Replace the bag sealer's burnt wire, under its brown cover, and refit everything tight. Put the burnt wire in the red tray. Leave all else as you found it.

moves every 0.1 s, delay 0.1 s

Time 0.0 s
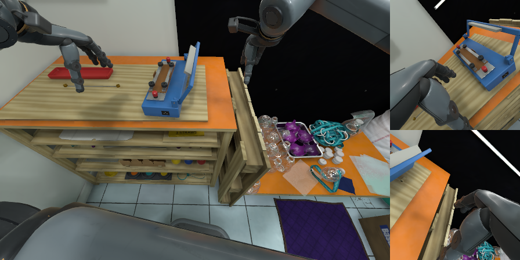C553 R541566364500600499520501598096t517487622i529606624m506607625r482607621e603531282 L429556342500600500480500402096t517513622i529394623m506393625r482393621e372542252

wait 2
R498500499500501502500
R494501498499502506500
R490502496498502509500
R486501495498504513500e503504498
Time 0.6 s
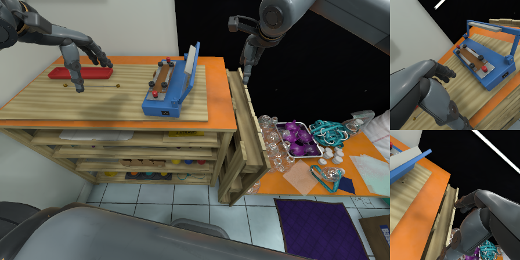C553 R539566363495600498521503598096t517487622i529606624m506607625r482607621e603532282 L429556342500600500480500402096t517513622i529394623m506393625r482393621e372542252

R482500494497506517500e503501497
R479499492496507520500e504504497
R476497491494508524500e505509497
R475495490492510527500e505510497
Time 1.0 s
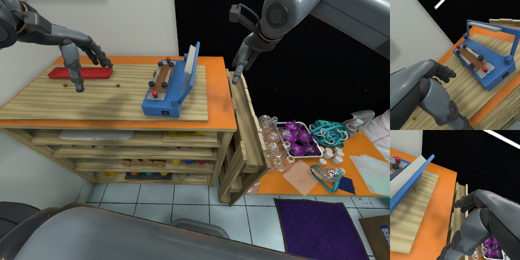C553 R529566360468595495528514595096t517487622i529606623m506607625r482607621e605534281 L429556342500600500480500402096t517513622i529394623m506393625r482393621e372542252

R474491490490513530500e505508496
R473485489487515534500e506509495
R474480490484516536500e507510494
R477475492481518538500e507512494
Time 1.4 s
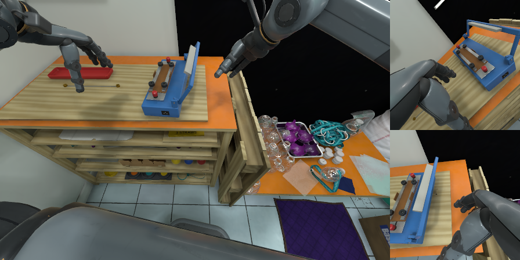C553 R516560356427568492533545583096t517487622i529606623m506607625r482607621e607538279 L429556342500600500480500402096t517513622i529394623m506393625r482393621e372542252

R481470494478520540500e507512493
R487466497474521541500e508513492
R493463501469521543500e507513492
R501461505465522545500e507513490
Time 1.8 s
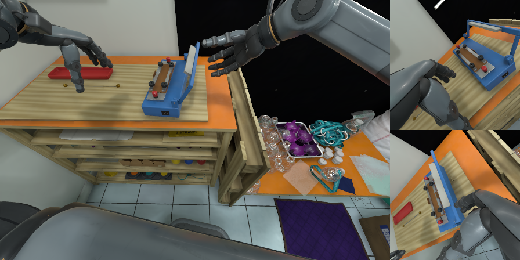C553 R508547354402520503518581556096t517487622i529606623m506607625r482607621e610542277 L429556342500600500480500402096t517513622i529394623m506393625r482393621e372543251

R510463510460522546500e508514491
R518464514457521547500e507514491
R526469518454519547500e507515489
R534476521451518549500e507514489
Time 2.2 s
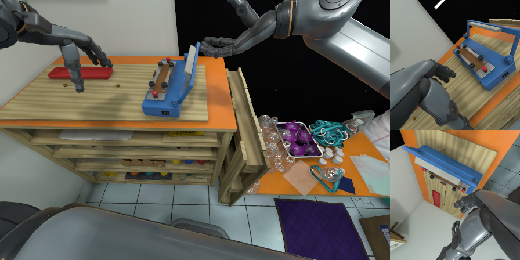C553 R513526361420463548456590496096t517487622i529606623m506607625r482607621e613548271 L429556342500600500480500402096t517513622i529394623m506393625r482393621e372542252

R539484523449516550500e508513486
R541491523447514553500
R539498520447512554500
R536503513451510551500
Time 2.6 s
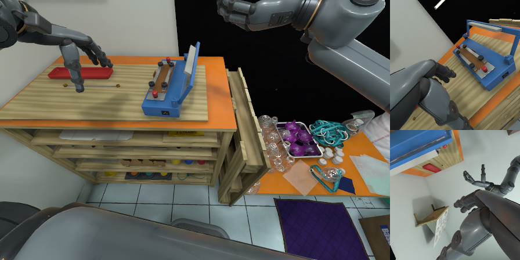C553 R532520372465475590406514468096t517487622i529606623m506607625r482607621e616554266 L429556342500600500480500402096t517513622i529394623m506393625r482393621e372542252

R536505505459511544500
R543506499468515533500
R554509494476520519500e516492463
R561514488480522507500e516483457
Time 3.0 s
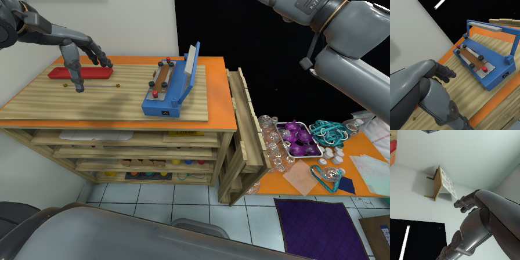C553 R551524374488517598415447499096t517487622i529606623m506607625r482607621e622554254 L429556342500600500480500402096t517513622i529394623m506393625r482393621e372542251

R557523482480520498500e514475456
R549526478479519495500e509471458
R541527475476518495500e504473466
R535523475474518500500e501476475
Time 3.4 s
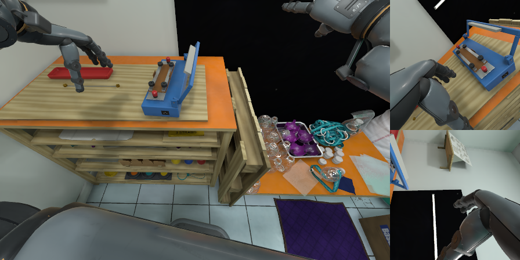C553 R576535366517547587421454540096t517487622i529606623m506607625r482607621e626543236 L429555342500600500480500402096t517513622i529394623m506393625r482393621e371542252

R532517477474519507500e499480485
R529508481476520513500e499488494
R525501483479520516500e499494501
R519497483481519517500e499496505
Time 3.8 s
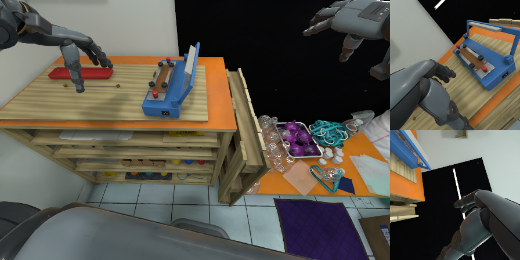C553 R589542357529575560439466572096t517487622i529606623m506607625r482607621e626538232 L429556342500600500480500402096t517513622i529394623m506393625r482393621e372543252

R514496481482518517500e499496506
R509496480484516515500e500499504
R506496480486513513500e500500503
R504496480486511512500e499497505
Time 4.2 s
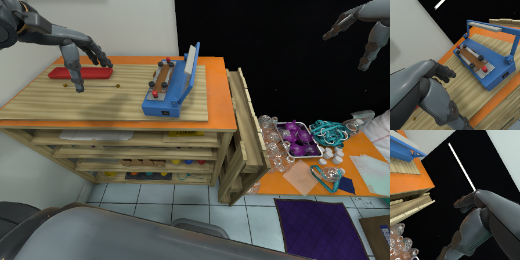C553 R595541346518594528472478593096t517487622i529606623m506607625r482607621e625536234 L429556342500600500480500402096t517513622i529394623m506393625r482393621e372543252

R503495481487510510500e499497505
R501495483489508508500e500500503
R500496485491507507500e500500502
R500497487492505505500e500499501
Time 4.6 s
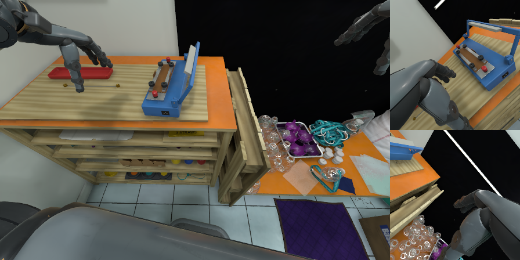C553 R595540338507599510486491599096t517487622i529606623m506607625r482607621e625536235 L429556342500600500480500402096t517513622i529394623m506393625r482393621e372542252

R500497490494504504500e500500502
R499497493496503503500
R500499496
R500500498499500500500
